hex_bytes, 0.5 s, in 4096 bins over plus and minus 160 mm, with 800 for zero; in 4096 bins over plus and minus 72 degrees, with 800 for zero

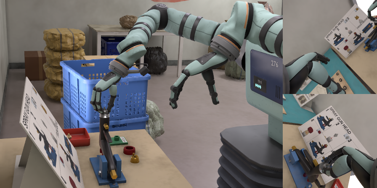R -97 366 1123, 0 100 0, -84 0 -55, 13, tips 13 26 105, 20 52 105, 6 52 105. L 126 239 813, 0 100 0, 96 0 27, 81, tips 13 10 103, 18 -89 104, 3 -90 105. Base. Camera 1350, 1 27 96, 100 -4 0

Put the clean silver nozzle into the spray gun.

8097C26E68018007F8B6E7FD77880B80387180280086F809800800800800800800000800800800800800800800800800800800800
